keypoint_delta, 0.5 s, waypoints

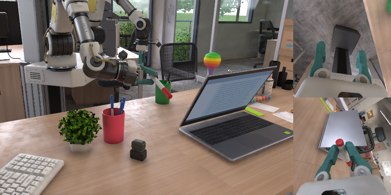R 23 218 860, 94 22 26, 28 -94 -21, 15. L -17 266 1365, 0 100 0, -21 0 -98, 72. Camera 1171, 1 32 95, 100 -3 0

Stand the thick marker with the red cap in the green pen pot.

R557492528426480616431517618 L500500500500500500500500500
